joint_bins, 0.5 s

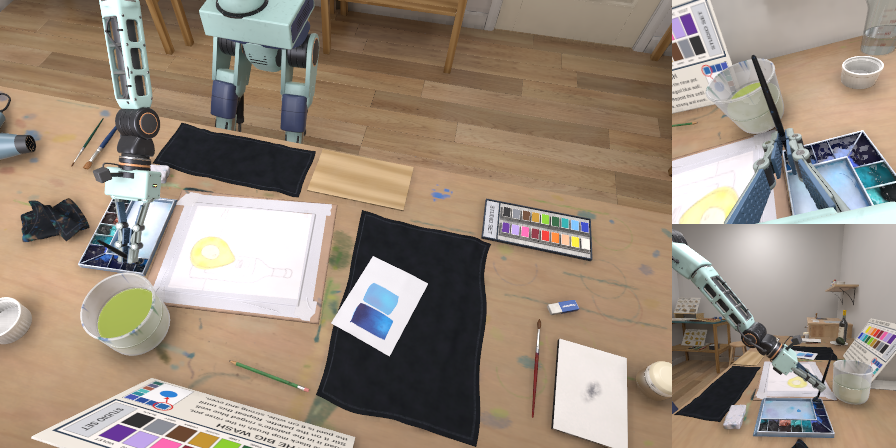R joints 11 58 17 87 6 -15 -22, 802 32 77, 78 10 -62, 12 -99 -1, 8. Torso joints 326. Base. Camera 1142 615 936, -52 -17 -84, -28 96 -2

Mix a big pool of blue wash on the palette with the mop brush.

124 132 125 118 130 134 128 0 128 128 128 128
